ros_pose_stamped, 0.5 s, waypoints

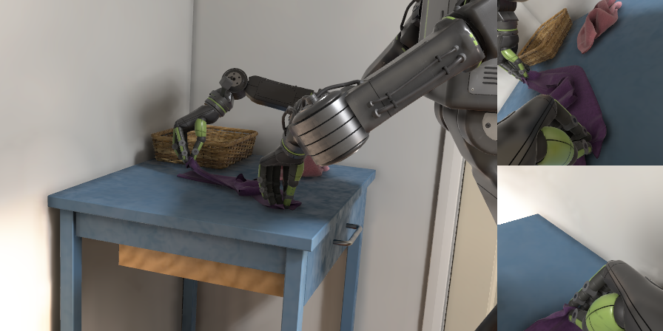R 578 -351 849, -2 36 -93, 100 3 -1, 0, tips 15 37 125, 21 51 126, 3 50 125, -12 47 122, -27 49 110. L 342 -132 816, 2 -3 -100, -40 92 -4, 0, tips 16 -40 125, 22 -52 126, 4 -45 124, -12 -47 122, -28 -49 109. Base. Camera 380 1220 1174, 3 -98 -21, -100 -4 6
right_pose: {position: {x: 0.5775, y: -0.3506, z: 0.8492}, orientation: {x: -0.686, y: -0.705, z: -0.124, w: 0.132}}
right_gripper: {position: 0.0000}
right_thumb: {thumb_x: 0.0146, thumb_y: 0.0369, thumb_z: 0.1246}
right_index: {index_x: 0.0214, index_y: 0.0506, index_z: 0.1258}
right_middle: {middle_x: 0.0029, middle_y: 0.0497, middle_z: 0.1249}
right_ring: {ring_x: -0.0124, ring_y: 0.0470, ring_z: 0.1220}
right_little: {little_x: -0.0272, little_y: 0.0490, little_z: 0.1095}
left_pose: {position: {x: 0.3425, y: -0.1315, z: 0.8163}, orientation: {x: -0.205, y: 0.979, z: -0.017, w: 0.007}}
left_gripper: {position: 0.0000}
left_thumb: {thumb_x: 0.0159, thumb_y: -0.0400, thumb_z: 0.1253}
left_index: {index_x: 0.0218, index_y: -0.0519, index_z: 0.1261}
left_middle: {middle_x: 0.0041, middle_y: -0.0451, middle_z: 0.1243}
left_ring: {ring_x: -0.0124, ring_y: -0.0473, ring_z: 0.1219}
left_little: {little_x: -0.0279, little_y: -0.0489, little_z: 0.1091}
base: {forward: 0.0000, left: 0.0000, turn_left: 0.000}

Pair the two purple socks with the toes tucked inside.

right_pose: {position: {x: 0.5777, y: -0.3505, z: 0.8496}, orientation: {x: -0.686, y: -0.705, z: -0.124, w: 0.132}}
right_thumb: {thumb_x: 0.0216, thumb_y: 0.0812, thumb_z: 0.0979}
right_index: {index_x: 0.0179, index_y: 0.0240, index_z: 0.1116}
right_middle: {middle_x: 0.0050, middle_y: 0.0384, middle_z: 0.1184}
right_little: {little_x: -0.0275, little_y: 0.0494, little_z: 0.1095}
left_pose: {position: {x: 0.3640, y: -0.1732, z: 0.8766}, orientation: {x: -0.251, y: 0.968, z: -0.026, w: 0.012}}
left_thumb: {thumb_x: 0.0222, thumb_y: -0.0871, thumb_z: 0.0952}
left_index: {index_x: 0.0184, index_y: -0.0236, index_z: 0.1111}
left_middle: {middle_x: 0.0058, middle_y: -0.0337, middle_z: 0.1170}
left_little: {little_x: -0.0275, little_y: -0.0494, little_z: 0.1091}
base: {forward: -0.0001, left: -0.0001, turn_left: 0.000}
